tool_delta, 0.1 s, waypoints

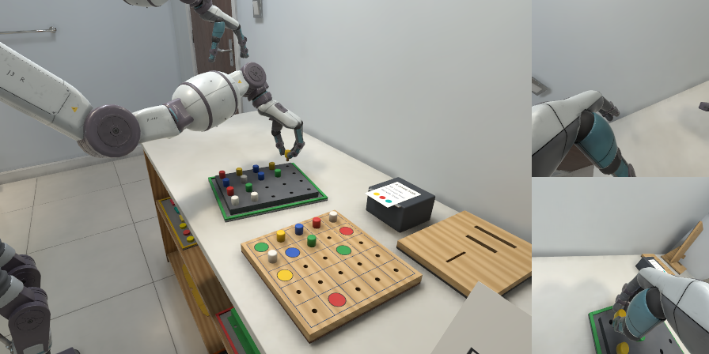R 56 432 1001, 0 100 1, 89 1 -45, 9, tips 22 44 153, 34 73 154, 9 75 154. L -139 171 1278, 0 100 0, -77 0 -64, 119, tips 22 14 152, 30 -130 154, 6 -130 154. Camera 512, -1 47 88, 100 3 0

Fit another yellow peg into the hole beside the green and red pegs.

R447541462500500500491t501510497i499495498m500494498 L500500501
